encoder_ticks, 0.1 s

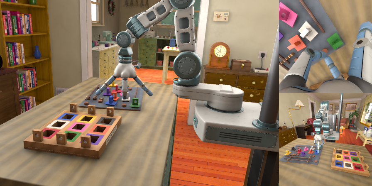R joints 4 -1 2 132 0 45 -110, 500 -28 61, 0 0 -100, -29 96 0, 0, tips 0 -10 154, 123 0 140, 0 9 153, -123 0 140. Torso joints 585. Base. Camera 230 978 396, 19 -94 -29, -98 -21 4
2096,2040,2073,3554,2047,2564,797,0,0,-10,154,123,0,140,0,9,153,-123,0,140,585,0,0,2048

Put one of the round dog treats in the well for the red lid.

2098,2038,2107,3568,2047,2516,797,2,0,-15,157,124,0,139,0,16,157,-124,0,139,585,0,0,2048
